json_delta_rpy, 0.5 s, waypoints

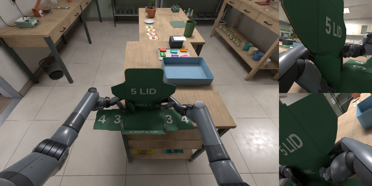R 569 -102 837, -6 97 -25, 100 6 0, 9, tips 18 39 122, 25 66 125, 6 63 124, -14 61 121. L 573 42 809, -27 -79 -55, -70 55 -45, 53, tips 18 -13 121, 27 -83 125, 6 -83 125, -16 -83 121. Base. Head 0 49. Camera 124 0 1439, 66 0 -75, 0 -100 0

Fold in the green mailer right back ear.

{"right": {"position": {"x": -20.0, "y": -70.0, "z": 10.0}, "rotation": {"roll": -9.9, "pitch": -0.2, "yaw": -8.3}, "grip": 0.43, "thumb": {"thumb_x": -1.1, "thumb_y": -18.9, "thumb_z": 1.6}, "index": {"index_x": 1.1, "index_y": 13.3, "index_z": -0.9}, "middle": {"middle_x": 0.0, "middle_y": 13.9, "middle_z": 0.2}, "ring": {"ring_x": -1.6, "ring_y": 14.2, "ring_z": 0.0}}, "left": {"position": {"x": -0.7, "y": 1.9, "z": -12.9}, "rotation": {"roll": 0.0, "pitch": -0.9, "yaw": -0.1}, "grip": 0.68, "thumb": {"thumb_x": -17.6, "thumb_y": 12.4, "thumb_z": -1.9}, "index": {"index_x": 0.1, "index_y": 0.2, "index_z": 0.0}, "middle": {"middle_x": 0.0, "middle_y": 0.2, "middle_z": 0.0}, "ring": {"ring_x": -0.1, "ring_y": -0.3, "ring_z": -0.3}}}
